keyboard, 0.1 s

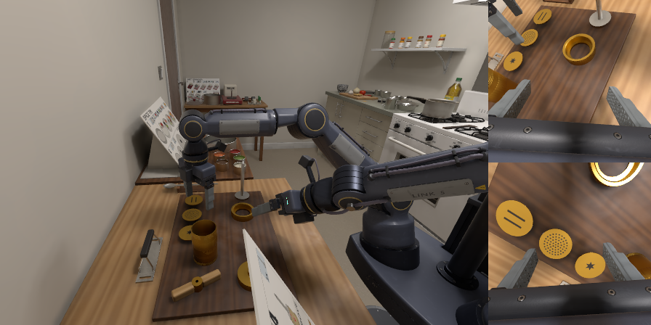R -124 390 568, 1 100 0, 73 -1 -68, 87. L 84 375 491, -57 65 50, 81 35 48, 102. Base. Camera 1323, 1 43 90, 100 -2 0

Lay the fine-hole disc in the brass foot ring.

R> a6 f10 w1 q1 l1 x3 L> a8 f10 w16 i6 q3 l1 x6
